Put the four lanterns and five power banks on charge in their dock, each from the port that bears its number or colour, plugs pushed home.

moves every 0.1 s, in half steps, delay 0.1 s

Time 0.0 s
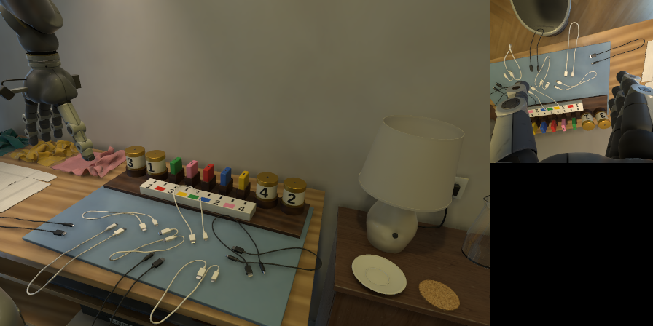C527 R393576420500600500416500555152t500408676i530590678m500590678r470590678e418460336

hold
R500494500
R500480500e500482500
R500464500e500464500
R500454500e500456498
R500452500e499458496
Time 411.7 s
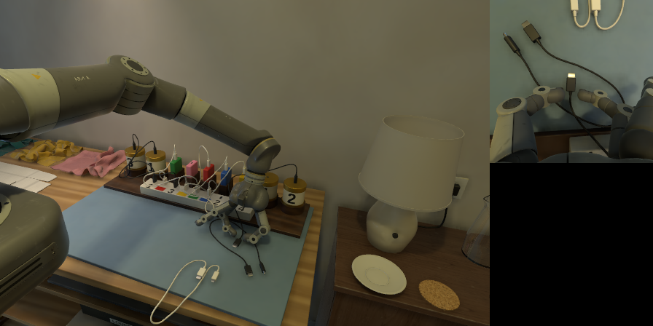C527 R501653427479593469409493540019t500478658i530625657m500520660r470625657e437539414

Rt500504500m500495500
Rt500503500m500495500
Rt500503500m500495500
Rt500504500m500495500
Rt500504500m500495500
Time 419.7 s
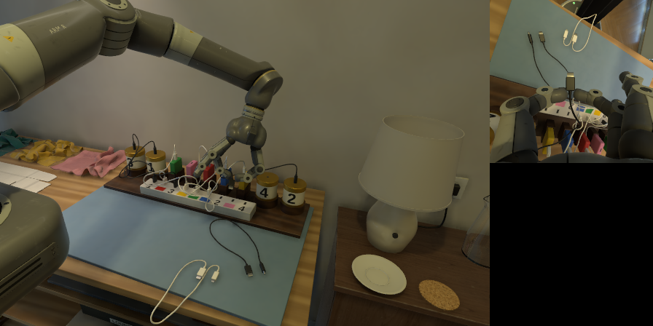C527 R493605436472592472404471500009t500481659i530595677m500513661r470595676e432508412

R463480550521472508500m500484491
R460490552523474508500
R460496552523474506500
R462498552521472506500
R460500552521472506500
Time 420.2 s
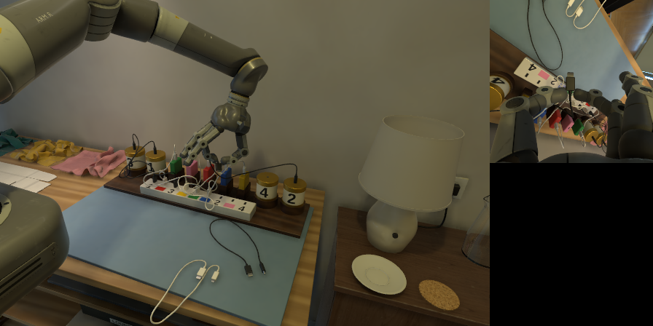C527 R482601451471594484411467468009t500481659i530595677m500513661r470595676e425502411

R460500552524474504500
R460498552524474502500
R458498551524472502500
R460500554522472502500
R458500555522472500500
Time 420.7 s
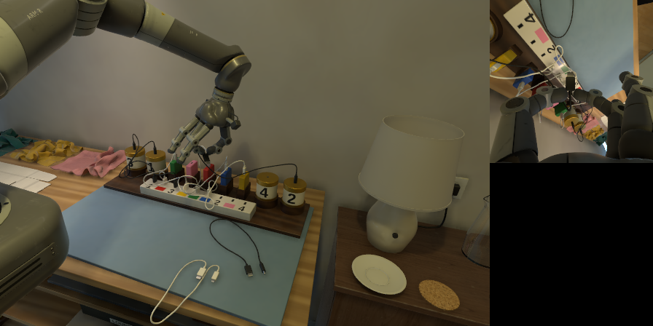C527 R471601465471596496425475438009t500481659i530595677m500513661r470595676e419499411

R458500555522472500500e469502501
R455498557522472500500e469508503
R455500561523472498500e475504502
R452502567525472498500e477506502
R447506568525474498500e477512504
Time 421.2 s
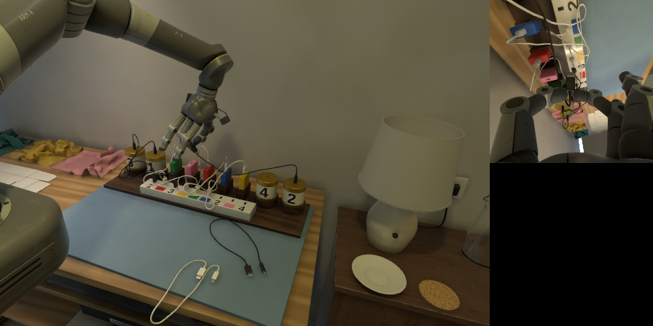C527 R458601482471595509446491416009t500481659i530595677m500513661r470595676e412501412

R445522569521474496500
R447542568519476495500
R462568552515484497500
R476584534511492498500
R491572517
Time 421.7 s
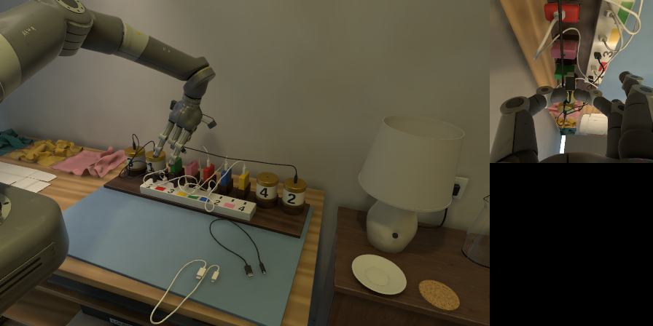C527 R445613499471594518465507407009t500481659i530595677m500513661r470595676e408510415

R501546504502500500500
R505526497
R507518497t500508496i500499500m500488494r500499500
R509514496t500506497m500492495
R513510494
